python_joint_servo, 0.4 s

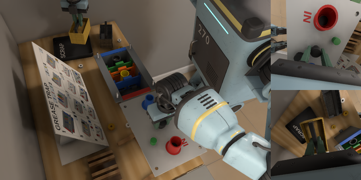R joints 95 45 -79 68 84 -95 -47, 566 -375 1041, -1 1 -100, -94 34 1, 11. L joints 114 54 -107 128 92 -80 -8, 350 224 1029, 0 1 -100, 99 17 0, 33. Torso joints 505. Base. Camera 559 524 1705, -19 -55 -81, -96 26 5
right.servo_j([1.659, 0.782, -1.386, 1.183, 1.474, -1.653, -0.829])
right.gripper.move(0.011)
left.servo_j([1.987, 0.935, -1.873, 2.230, 1.610, -1.404, -0.133])
left.gripper.move(0.033)
torso.move(0.505)
base.move(0.000, 0.000, 0.000)

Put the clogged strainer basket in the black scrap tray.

right.servo_j([1.584, 0.750, -1.410, 1.031, 1.452, -1.544, -1.225])
right.gripper.move(0.006)
left.servo_j([1.988, 0.937, -1.872, 2.230, 1.614, -1.406, -0.134])
left.gripper.move(0.024)
